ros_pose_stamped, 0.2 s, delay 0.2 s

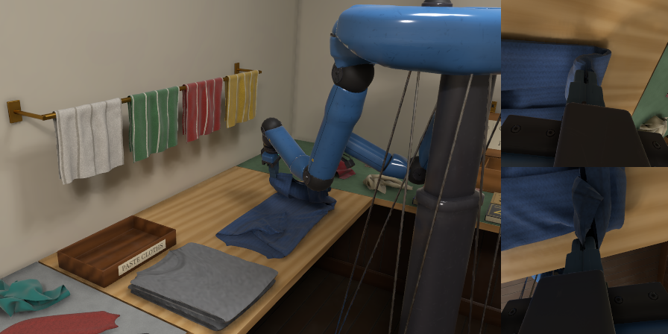R 385 76 123, 18 -8 -98, 56 -81 17, 4. L 573 201 123, 28 -22 -93, 53 -77 34, 4. Base. Camera -1013 982 769, 87 -37 -33, -39 -92 2
right_pose: {position: {x: 0.3847, y: 0.0762, z: 0.1229}, orientation: {x: 0.948, y: 0.302, z: 0.072, w: 0.067}}
right_gripper: {position: 0.0044}
left_pose: {position: {x: 0.5725, y: 0.2006, z: 0.1226}, orientation: {x: 0.936, y: 0.301, z: 0.101, w: 0.150}}
left_gripper: {position: 0.0035}
base: {forward: 0.0000, left: 0.0000, turn_left: 0.000}

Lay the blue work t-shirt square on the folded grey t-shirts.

right_pose: {position: {x: 0.3838, y: 0.0767, z: 0.1234}, orientation: {x: 0.948, y: 0.302, z: 0.073, w: 0.068}}
right_gripper: {position: 0.0059}
left_pose: {position: {x: 0.5715, y: 0.2011, z: 0.1233}, orientation: {x: 0.936, y: 0.301, z: 0.101, w: 0.151}}
left_gripper: {position: 0.0000}
base: {forward: -0.0509, left: 0.0724, turn_left: 0.002}
